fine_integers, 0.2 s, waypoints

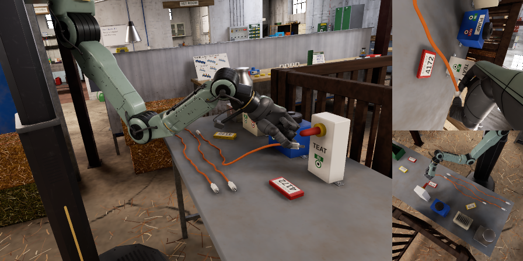R 445 -620 170, 12 -80 -59, 89 35 -29, 4, tips 22 39 128, 24 70 131, 8 54 76, -14 51 67. Base. Camera -130 -1015 482, 51 79 -34, 82 -57 -9
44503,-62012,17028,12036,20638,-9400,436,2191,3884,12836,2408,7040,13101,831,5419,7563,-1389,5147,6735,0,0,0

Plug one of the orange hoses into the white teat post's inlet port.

46670,-60302,19110,10155,21559,-9430,0,2403,5423,12091,2710,5585,12248,833,5431,7546,-1392,5143,6746,2,0,1
